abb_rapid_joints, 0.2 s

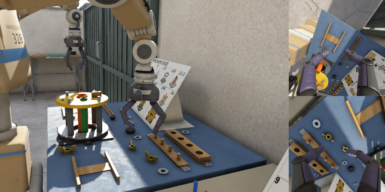R joints 103 26 -122 87 -64 13 7, 434 -260 98, -1 1 -100, -81 59 1, 55, tips 0 -41 142, 0 31 131. L joints 129 47 -118 130 -74 20 20, 307 300 221, 0 0 -100, 86 50 0, 38, tips 0 28 146, 0 -27 146. Torso joints 548. Base. Camera 182 -869 367, 38 89 -24, 92 -38 3
T_ROB_R: MoveAbsJ [102.9,26.0,-122.4,86.8,-63.6,13.1,6.9], vmax, fine, tool0;
T_ROB_R: g_MoveTo 54.7;
T_ROB_R: Set_thumb [0.0,-40.7,141.8];
T_ROB_R: Set_index [0.0,30.6,131.2];
T_ROB_L: MoveAbsJ [128.8,46.8,-118.3,130.5,-74.3,19.6,20.2], vmax, fine, tool0;
T_ROB_L: g_MoveTo 37.8;
T_ROB_L: Set_thumb [0.0,27.6,145.7];
T_ROB_L: Set_index [0.0,-26.8,146.2];
Set_torso [548.1];
Set_base [0.0,0.0,0.0];

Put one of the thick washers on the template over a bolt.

T_ROB_R: MoveAbsJ [99.1,29.8,-124.6,79.0,-61.1,12.6,4.0], vmax, fine, tool0;
T_ROB_R: g_MoveTo 41.8;
T_ROB_R: Set_thumb [0.0,-29.1,130.3];
T_ROB_R: Set_index [0.0,28.4,130.7];
T_ROB_L: MoveAbsJ [128.8,46.8,-118.3,130.4,-74.3,19.6,20.2], vmax, fine, tool0;
T_ROB_L: g_MoveTo 38.0;
T_ROB_L: Set_thumb [0.0,27.7,145.7];
T_ROB_L: Set_index [0.0,-26.9,146.2];
Set_base [0.2,0.0,0.0];
